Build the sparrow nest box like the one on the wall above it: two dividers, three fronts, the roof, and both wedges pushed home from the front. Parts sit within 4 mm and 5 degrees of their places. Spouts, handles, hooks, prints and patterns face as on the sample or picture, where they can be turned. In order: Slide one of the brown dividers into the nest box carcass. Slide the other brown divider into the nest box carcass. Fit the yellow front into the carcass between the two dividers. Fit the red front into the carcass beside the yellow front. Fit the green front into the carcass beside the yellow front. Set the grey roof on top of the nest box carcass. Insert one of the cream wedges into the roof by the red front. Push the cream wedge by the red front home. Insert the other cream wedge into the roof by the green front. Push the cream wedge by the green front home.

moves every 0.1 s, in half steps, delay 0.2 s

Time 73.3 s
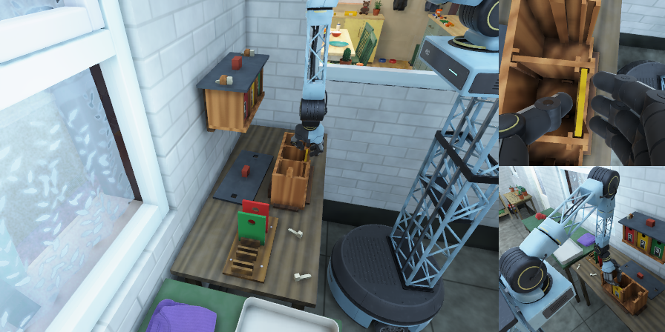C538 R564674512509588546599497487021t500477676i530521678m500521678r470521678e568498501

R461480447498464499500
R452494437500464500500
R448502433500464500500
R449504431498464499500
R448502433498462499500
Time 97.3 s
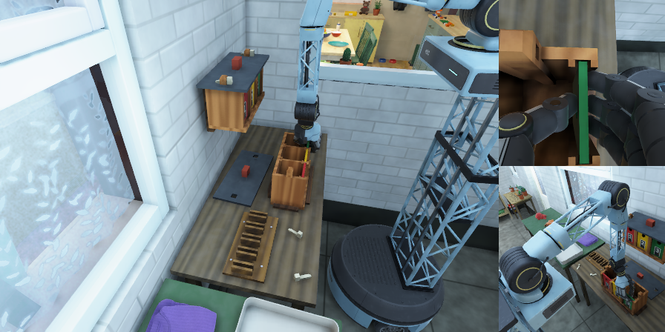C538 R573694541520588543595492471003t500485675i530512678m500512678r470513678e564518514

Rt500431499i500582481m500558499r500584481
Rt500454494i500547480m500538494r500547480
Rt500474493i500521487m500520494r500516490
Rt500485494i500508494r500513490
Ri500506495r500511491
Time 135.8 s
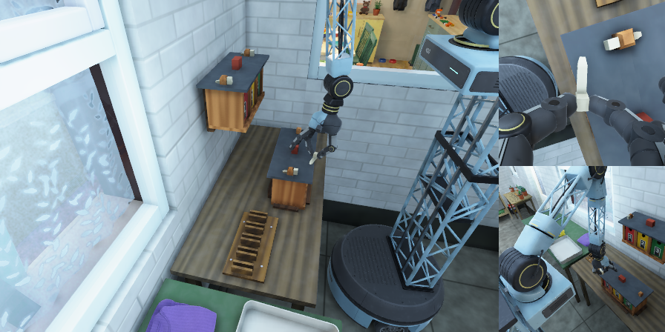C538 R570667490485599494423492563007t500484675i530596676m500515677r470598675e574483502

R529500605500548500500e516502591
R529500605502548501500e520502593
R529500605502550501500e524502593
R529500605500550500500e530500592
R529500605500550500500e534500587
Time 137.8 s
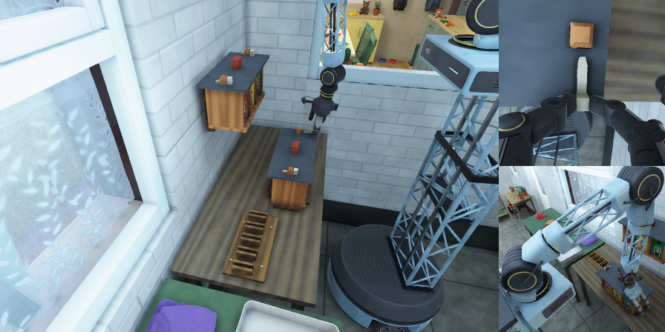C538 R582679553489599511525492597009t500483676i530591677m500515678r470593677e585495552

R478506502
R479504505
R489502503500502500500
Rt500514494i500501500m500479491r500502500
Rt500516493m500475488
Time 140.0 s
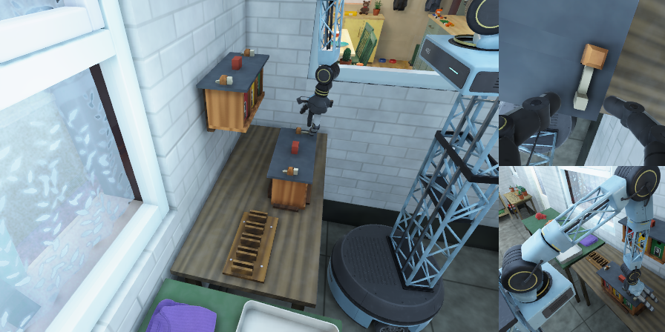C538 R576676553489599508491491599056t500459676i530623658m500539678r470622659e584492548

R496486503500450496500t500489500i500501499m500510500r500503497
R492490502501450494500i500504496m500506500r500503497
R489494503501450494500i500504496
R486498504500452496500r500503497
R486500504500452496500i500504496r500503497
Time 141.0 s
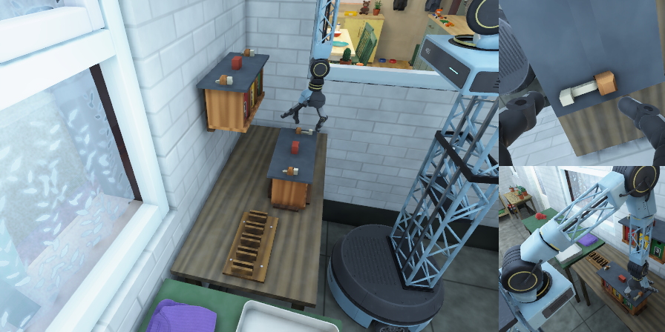C538 R571673555495600501414495551087t500444676i530621660m500554678r470616665e586489549

R496510500499472497500
R498516499499482497500r500505496
R500522500501488498500i500503497r500505496
R502528501r500505496
R500524500r500504496
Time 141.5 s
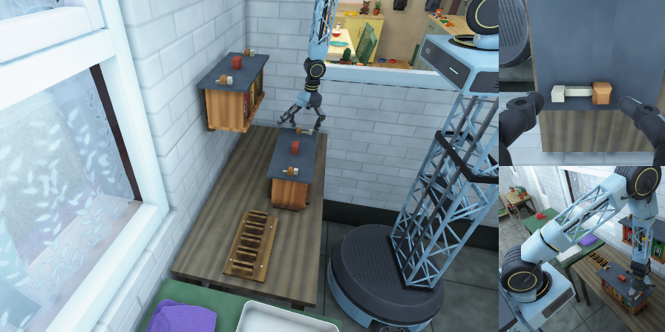C538 R569676555497600500403498524087t500444676i530620661m500554678r470620662e585493550

R500514500i500503497
hold
Ri500506495
Ri500507494
Ri500507493
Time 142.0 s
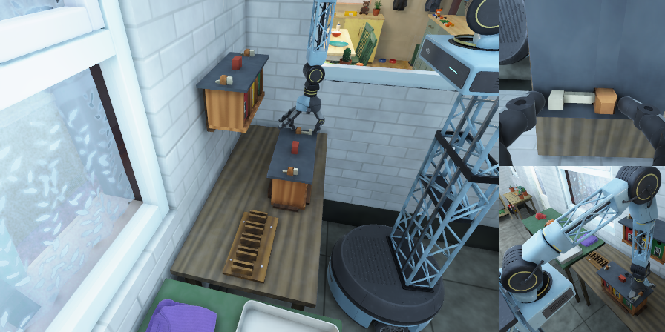C538 R569680555498600500403498523087t500444676i530618663m500554678r470624657e583496550

Rt500501500i500503497m500499500
R499500502t500504500m500495500
R495498504499500502500t500505500
R495500504t500505500m500495500
R496500503501500503500t500505500m500495500
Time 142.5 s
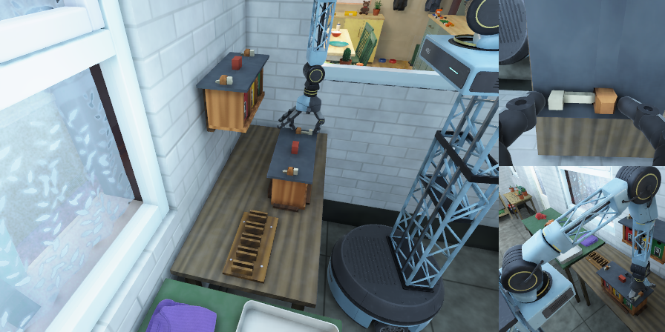C538 R569680556497600500403497523081t500446676i530622660m500551678r470624657e583496550

R496500500t500499500m500495500
R493500501501500503500m500495500
R492502502502500505500t500503500m500497500
R494502503t500513499i500501499m500485498r500496504
R492502502500500504500t500525497i500498502m500471493r500493506
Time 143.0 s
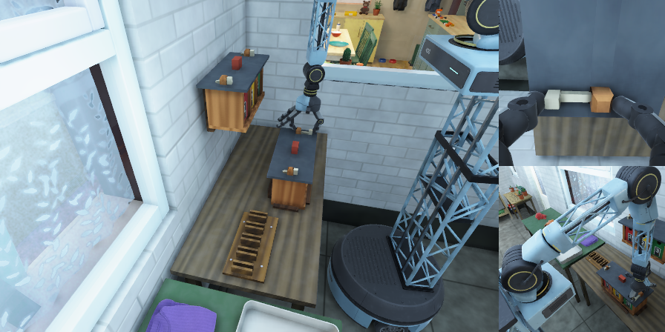C538 R568680556495600501403495523077t500444676i530622660m500545678r470624657e583496549

R489502503502500505500t500534494i500494505m500458487r500493506
R489502503502500505500t500534494i500492506m500461487r500492506
R492502502502500505500t500534493i500492506m500459485r500492506
R496502500502500505500t500530493i500494505m500458484r500492506
R497502501502500505500t500527493i500493504m500458483r500492505
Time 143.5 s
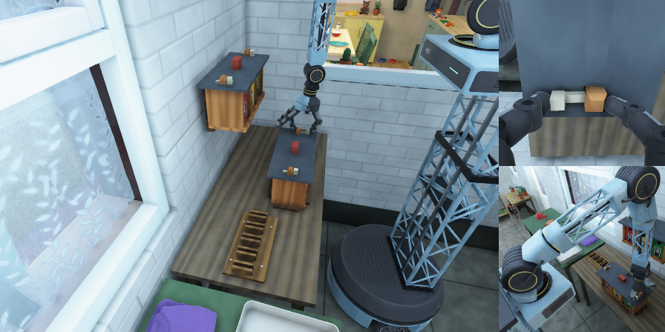C538 R566680557492600501403492523051t500459674i530614666m500533677r470616664e582496549

R497502501502500508500t500525493i500496503m500458482r500492505
R497500501502500508500t500524493m500459482r500492505
R497500501502500505500t500524493m500460482r500492504e491502484
R497500501502500505500r500494503
R497500501r500496502
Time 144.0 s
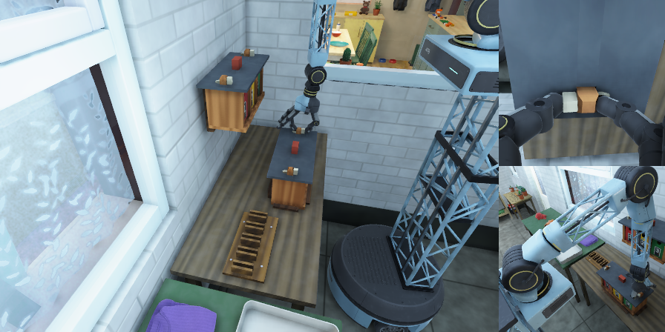C538 R565680557487599503404487523034t500468674i530606671m500526676r470604672e580497546

Rt500525492r500496502
Rm500461481
R502502501r500497501
Rr500498501
hold
Rr500499500
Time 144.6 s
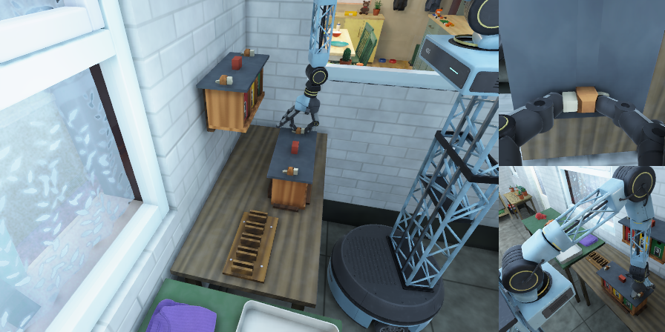C538 R564680557486599503404485523034t500468674i530607671m500526677r470595676e580497544

hold
Rt500521494m500466485
Rt500509498m500485495
Rt500499500m500500501r500501500
Rm500501500
Rt500499500
Rm500500499
Rt500498500m500501500
Rt500493500i500504497m500507500r500507497
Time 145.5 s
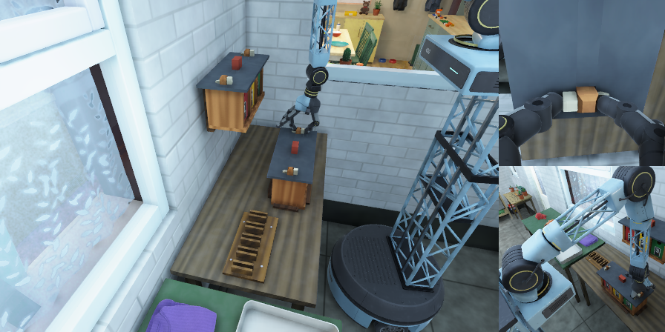C538 R564680557485599503404485523038t500466674i530607671m500528678r470595676e580497544

Rt500487501i500508495m500514500r500517491
Rt500490501i500506496r500522486
R501500498t500491501i500511491m500507500r500518487
Rt500492501i500509493m500501500r500511491
R501500498t500493502i500509492r500508494
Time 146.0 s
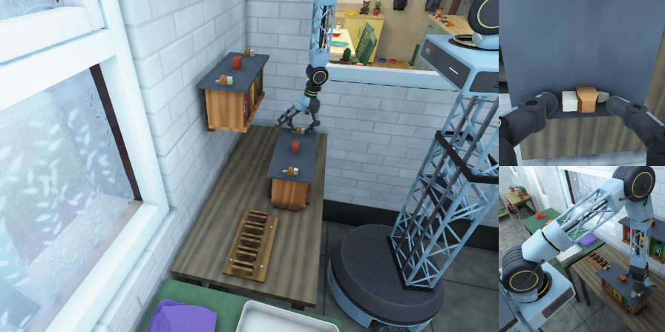C538 R564680557485599503404485523060t500458675i530615666m500541678r470616664e580497544

R500484500i500506495r500505496
R503462499t500495501i500503497r500503497
R510436499t500501500i500505496
R523418495t500504500i500503497r500501499
R537414491t500505500i500502498
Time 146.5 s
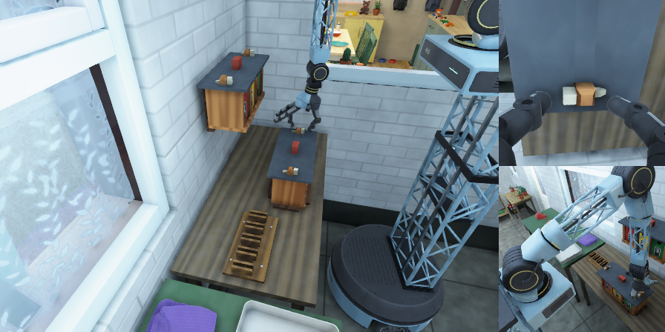C538 R565673557485599504404485523065t500452676i530623659m500541678r470623658e583489544

R548420487t500504500
R545438488
R536456492
R521476495
hold
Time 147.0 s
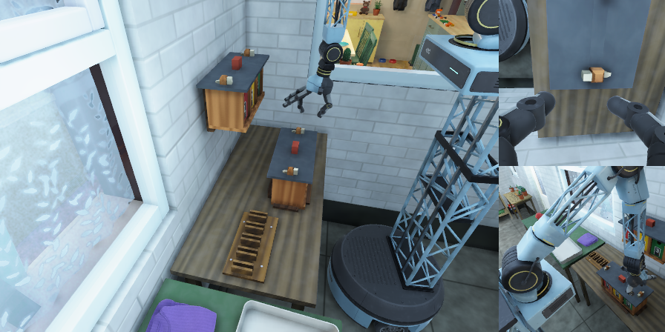C538 R576654554485599504404484523061t500456676i530625657m500541678r470625657e593471541

hold
hold
R500500500
hold
hold
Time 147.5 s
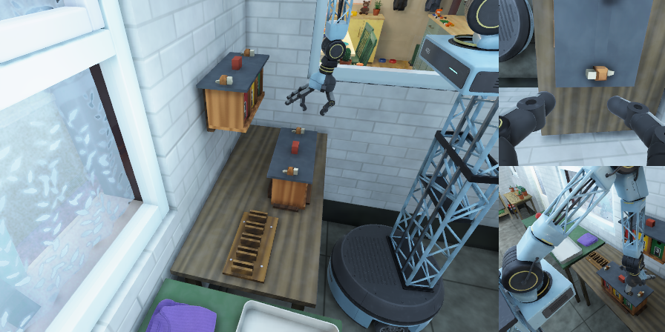C538 R577653554485599503404485523061t500456676i530625657m500541678r470624657e594470541

hold
hold
hold
hold
hold
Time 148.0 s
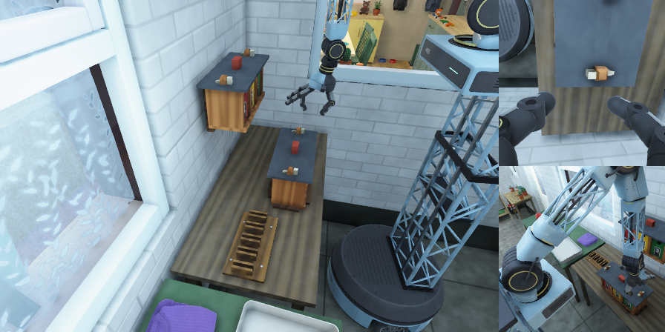C538 R577653554485599503404485523061t500456676i530625657m500541678r470624657e594470541

hold
hold
hold
hold
hold
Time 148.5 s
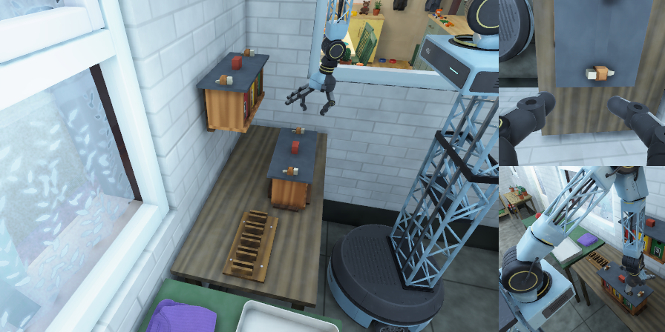C538 R577653554485599503404485523061t500456676i530625657m500541678r470624657e594470541

done
